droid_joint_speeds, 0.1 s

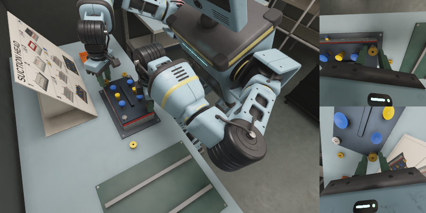R joints 145 24 -101 89 -71 88 116, 541 -96 88, 0 -1 -100, 79 61 0, 32. L joints 133 30 -81 112 102 -100 -110, 440 95 89, 0 0 -100, 25 97 0, 32. Torso joints 304. Base. Camera 627 440 589, -34 -50 -79, -86 50 6

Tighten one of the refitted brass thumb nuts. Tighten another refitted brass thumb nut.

[-0.19, 0.01, 0.19, -0.01, -0.13, 0.14, -2.07, 0.71, 0.08, 0.02, -0.17, 0.02, 0.03, 0.14, 2.08, 0.71, 0.018, 0.000, 0.000, 0.00]
